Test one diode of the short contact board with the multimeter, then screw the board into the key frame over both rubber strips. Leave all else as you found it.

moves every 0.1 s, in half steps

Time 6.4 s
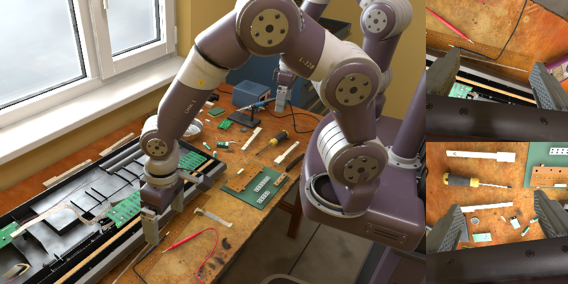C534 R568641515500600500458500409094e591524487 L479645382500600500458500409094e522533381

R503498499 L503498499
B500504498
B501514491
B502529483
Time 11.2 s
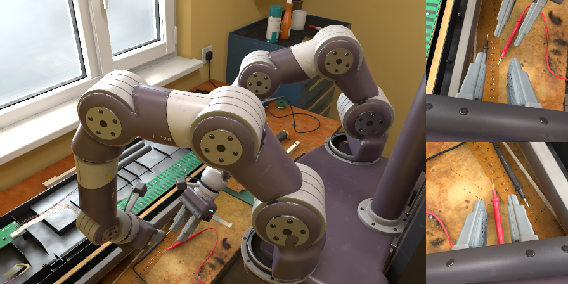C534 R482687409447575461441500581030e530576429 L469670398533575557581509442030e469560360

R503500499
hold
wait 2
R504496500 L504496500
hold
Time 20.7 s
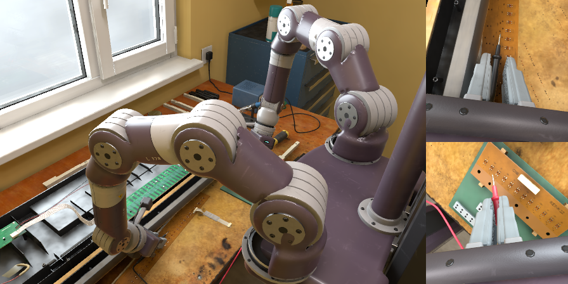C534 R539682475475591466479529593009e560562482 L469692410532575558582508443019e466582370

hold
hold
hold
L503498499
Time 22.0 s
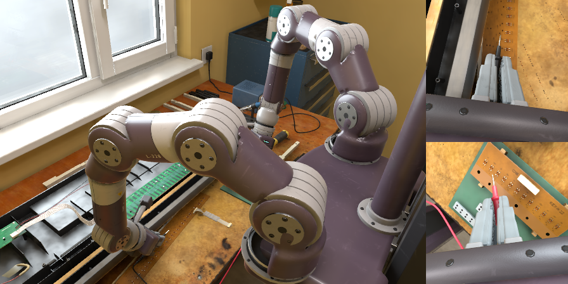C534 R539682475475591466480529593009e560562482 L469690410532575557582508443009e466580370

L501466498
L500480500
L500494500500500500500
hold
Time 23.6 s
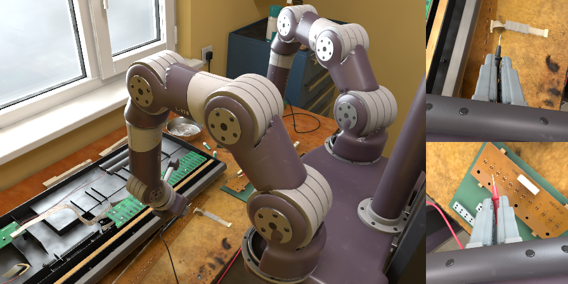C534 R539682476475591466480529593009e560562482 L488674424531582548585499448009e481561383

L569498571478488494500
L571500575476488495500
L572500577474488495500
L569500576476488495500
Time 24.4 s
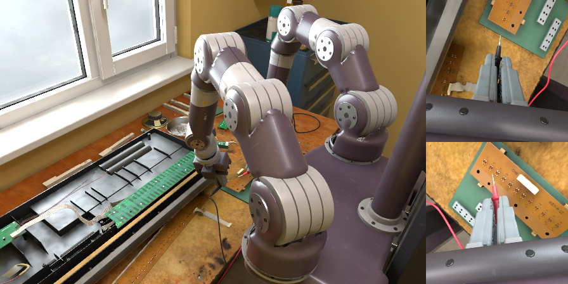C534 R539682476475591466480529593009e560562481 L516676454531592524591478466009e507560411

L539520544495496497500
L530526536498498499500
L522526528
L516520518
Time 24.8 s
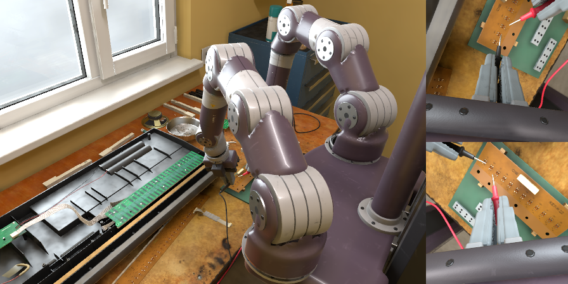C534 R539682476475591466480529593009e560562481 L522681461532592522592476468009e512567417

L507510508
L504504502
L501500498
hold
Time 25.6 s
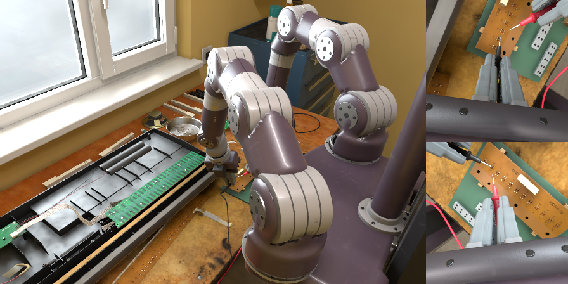C534 R539682476475591466480529593009e560562481 L523682462532592522592476468009e513569417

hold
hold
L499498497
hold
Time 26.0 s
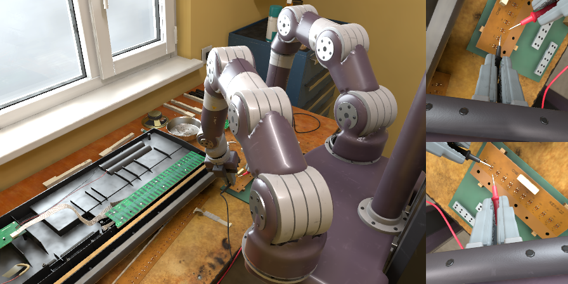C534 R539682476475591466480529593009e560562481 L522682462532592522592476468009e513569417

hold
hold
R499504497 L503502499
R499508497 L504506502
R499514497 L505510504
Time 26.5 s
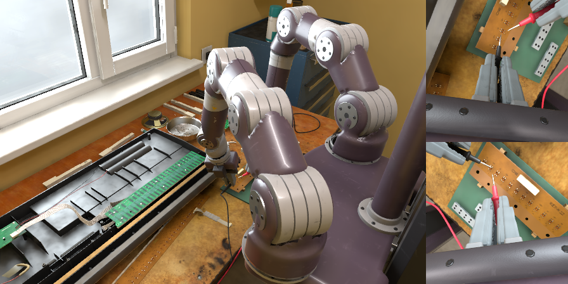C534 R539684476475591466479529593009e560563482 L523683462532592522592476468009e513570418

R500516496 L505510504501500498500
R501512494 L504508502
R500506496 L503504499
hold
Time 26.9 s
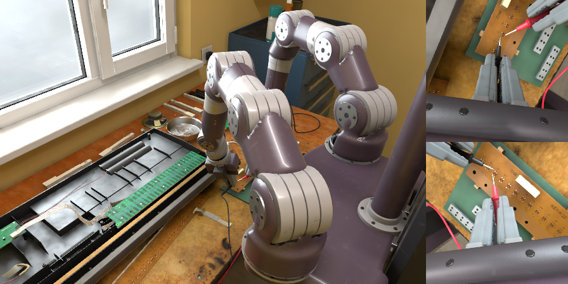C534 R539686475475591466479529593009e559566482 L523685463533592522591475468009e513572418

hold
hold
R500500496 L502500496
hold
R500502496 L503502497
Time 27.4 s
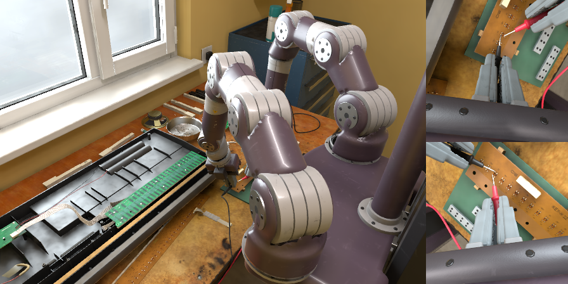C534 R539687475475591466480529593009e559566482 L524686463533592523591476468009e513572418

R500504496 L503504497
R501504494 L503504497
R502504496 L502504496
R502502496 L502504496
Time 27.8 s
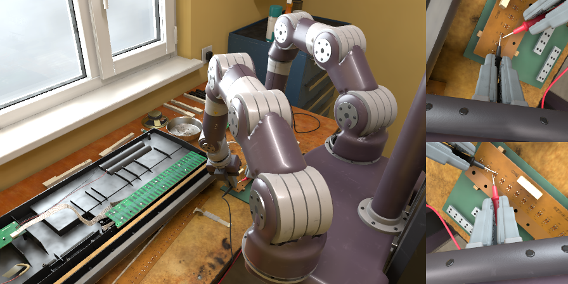C534 R539688475475591466479529593009e559567482 L524687463533592523591476467009e513573419

L502504496
R502500496500500500500 L502502496
L502502496
hold
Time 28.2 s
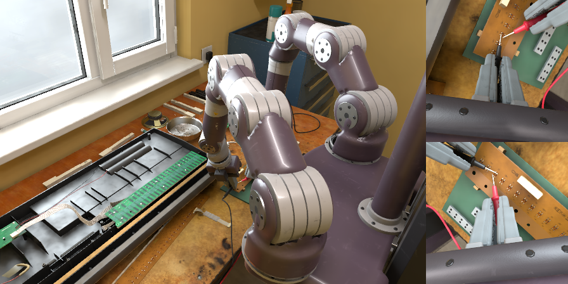C534 R539688474474590466479529593009e559568483 L524687463533592523591475468009e513573419

hold
hold
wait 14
R499496497 L501496498
R499492497 L499490497
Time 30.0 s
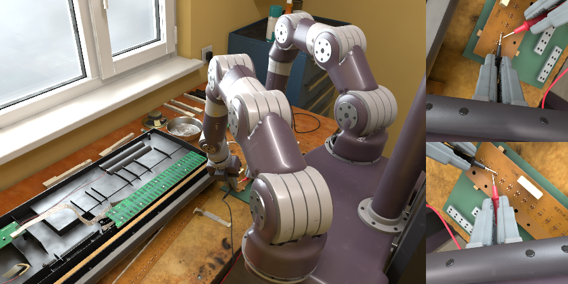C534 R539688474474590466479529593009e559567482 L524687463533592523591475468009e513573419

R498482495 L496480494
R496474489 L492470488
R488466483 L484458477502500501500
R484464477 L472450465
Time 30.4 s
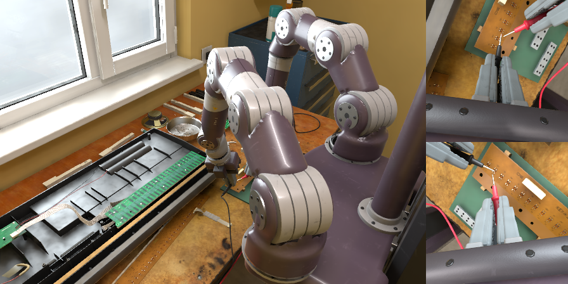C534 R538683473475591466479529593009e558563480 L523682461532592523592476467009e512568417

R479464473 L461456451506504501500
R478466470 L451472440510506502500
R474472466500498504500 L440486430518508504500
R469480462501494507500 L432496423522512504500
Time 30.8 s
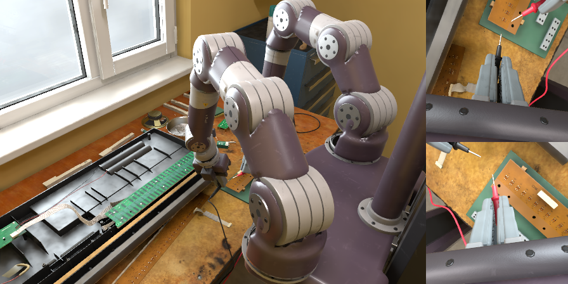C534 R533677467474591466479529593009e555557474 L512675450532590530591481463009e505560408

R465490456502492510500 L429500419524512505500
R464496455503492512500 L432500423523512506500
R462496454502492514500 L432500423523512506500
R462496454502490514500 L429502419523512506500
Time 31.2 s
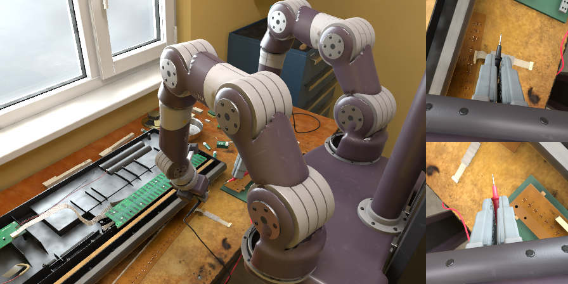C534 R525676458469589466471525592009e551556468 L497675434531585543587492452009e491560395

R462498454502490514500 L427502418524512505500
R462498454504490515500 L428502421524510505500
R460496453504490515500 L435506431520508505500
R460496453502490514500 L442510438514508504500
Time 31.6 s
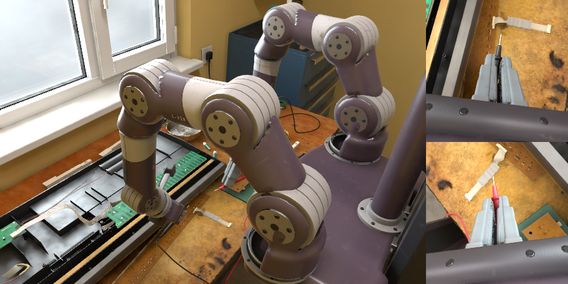C534 R517675449463587466462519591009e547557460 L482676418531578554584504446009e477564378

R462498454502490514500 L446516449509506504500
R464498455502492514500 L453524459507504503500
R464496455502492514500 L464534473
R462496454502490514500 L477540487502500501500
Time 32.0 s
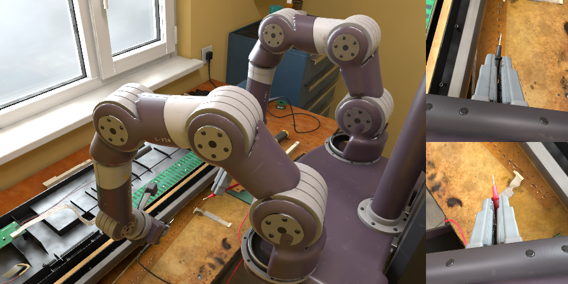C534 R508675439457583465455514588009e544559452 L472681409532575558582509443009e469571369

R462496454502490514500 L485544500
R462498454502490514500 L491544505
R462498454502490514500 L496534505
R464496455502490514500 L497522503
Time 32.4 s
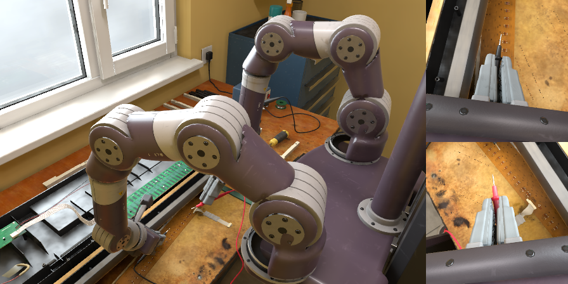C534 R500675429452580463447508585009e541561444 L470690409532575558582509443009e467580369

R465496457502492514500 L497512501
R466496460502492514500 L499506502
R473498468502494510500
R481498478501496507500 L502500501
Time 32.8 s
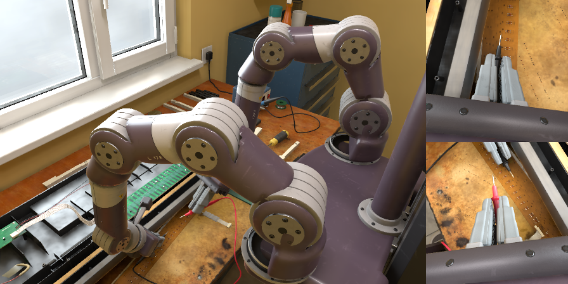C534 R493675421448576462442501582009e539563437 L469692410531575558582509444009e467582370

R492498490
hold
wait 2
R503498499
L503500499500500500515
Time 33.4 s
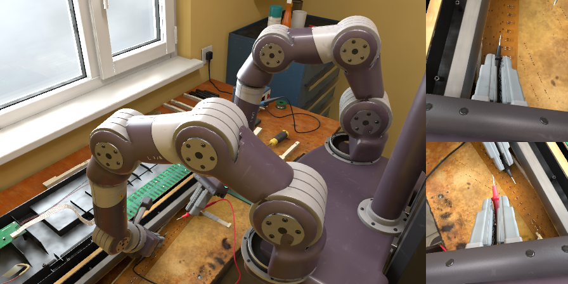C534 R491675419447575462442500581009e538564436 L469692410531575558582509444009e467582370

L503500499500500500512
hold
L502498501
L502494501
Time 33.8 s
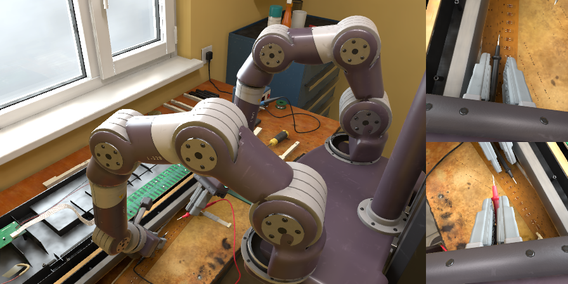C534 R491675419447575461442500581009e538564436 L469692410532575558582509444021e467582370

L504490500
L508478497
L509460495
R498500495 L510442487
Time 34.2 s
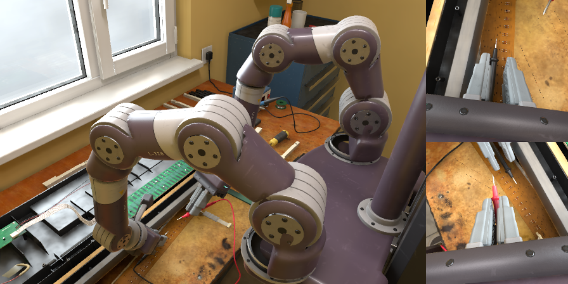C534 R491675419447575461442500581009e538564436 L470688409531575558582509444021e468578369

R491502487 L510430478
R481508474502500501500 L504430462
R470512460e494508484 L493438444501502498500e495444454
R464520453 L487452441
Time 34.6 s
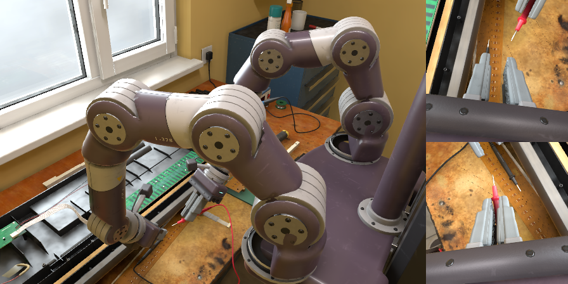C534 R487676414447576462441500581009e536566432 L471674402531575558582509444021e469564363

R465528457e470532469 L489470453e496482476
R478540470 L495484473e499488478
R491544487 L499492488e497496492
R499546497
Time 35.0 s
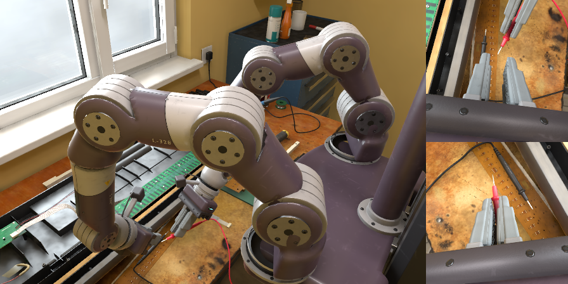C534 R482684407447576462441500581009e531574427 L469670395532575558582509443021e469561357

R503542499
R504534500
R504524502
R502516501 L502498501
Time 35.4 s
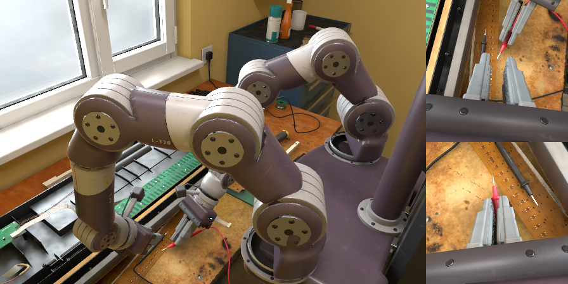C534 R482692407447576462441500581009e530581427 L469670395532575558582509443021e468561357

R502510501
hold
hold
hold
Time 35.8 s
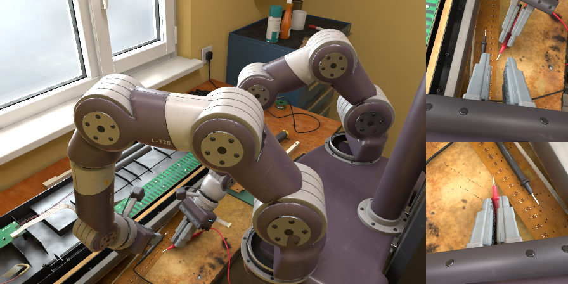C534 R482694407447576462442500581009e530583427 L469670395532575558582509443021e468561357

hold
hold
R504498502 L505498503
hold
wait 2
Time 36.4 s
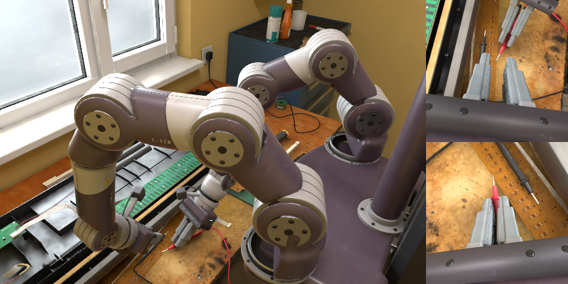C534 R482693408447576462442500581009e530583427 L469670395532575558582509443021e469561358

R502500501500500500514 L501496498498506504500
R502498501 L501492494498514508500
R502492501 L501486489497524512500
R503482499 L500482485495530515500
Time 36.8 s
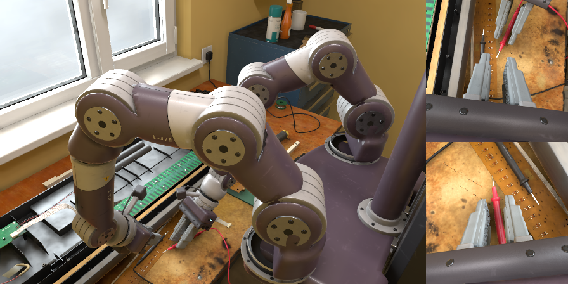C534 R482693408447576462442500581023e530582428 L469669394534577554576512436021e469559358

R504464500 L499480484496534518500
R505448503500498500500 L498480481495538520500
R511438509502492501500 L498478479493540519500
R521434521506482501500 L496476480493540521500
